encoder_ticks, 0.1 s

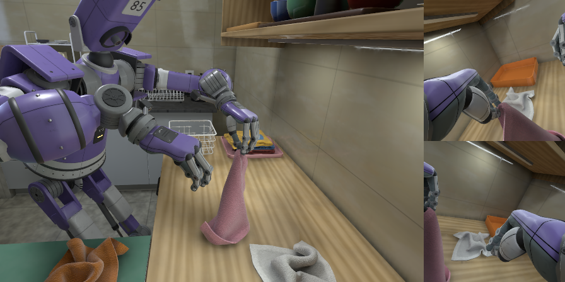R joints 85 78 -54 137 43 -65 76, 490 -228 252, 32 20 -93, 94 -14 30, 0, tips 11 47 122, 23 47 125, 4 63 125, -12 51 122. L joints 105 31 -74 110 46 -63 58, 555 -45 252, 20 -26 -95, -86 42 -29, 0, tips 13 -39 124, 22 -54 126, 4 -51 125, -13 -47 122. Torso joints 427. Base. Camera 646 -657 528, -26 89 -38, 95 30 4
3010,2932,1439,3611,2541,1306,2916,0,11,47,122,23,47,125,4,63,125,-12,51,122,3245,2404,1206,3305,2570,1332,2711,0,13,-39,124,22,-54,126,4,-51,125,-13,-47,122,427,0,0,2048

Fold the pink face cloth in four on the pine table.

3010,2932,1439,3611,2540,1306,2916,0,14,46,122,23,49,126,4,63,125,-12,51,122,3245,2404,1206,3305,2569,1332,2711,0,17,-56,118,20,-41,121,4,-46,123,-13,-47,122,427,0,0,2048
